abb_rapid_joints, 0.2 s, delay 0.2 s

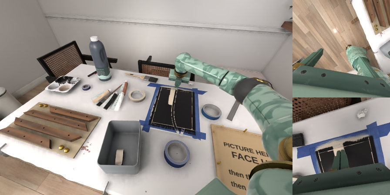R joints 70 54 -57 71 84 -94 87, 614 -493 803, 23 -21 -95, -71 -70 -2, 1. L joints 20 136 -6 110 163 -94 38, 386 432 1090, 0 0 -100, 0 -100 0, 110. Torso joints 232. Base. Head -29 44. Camera 185 -39 1270, 63 -35 -69, -48 -88 0
T_ROB_R: MoveAbsJ [70.2,54.2,-56.8,71.2,84.2,-94.3,87.0], vmax, fine, tool0;
T_ROB_R: g_MoveTo 0.9;
T_ROB_L: MoveAbsJ [20.1,135.8,-5.9,110.1,162.8,-94.4,38.4], vmax, fine, tool0;
T_ROB_L: g_MoveTo 110.0;
Set_torso [231.9];
Set_base [0.0,0.0,0.0];
Set_head [-28.6,43.8];

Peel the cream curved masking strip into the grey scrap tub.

T_ROB_R: MoveAbsJ [68.7,59.9,-56.7,85.4,89.0,-99.0,96.5], vmax, fine, tool0;
T_ROB_R: g_MoveTo 0.0;
T_ROB_L: MoveAbsJ [20.1,135.8,-5.9,110.1,162.7,-94.4,38.4], vmax, fine, tool0;
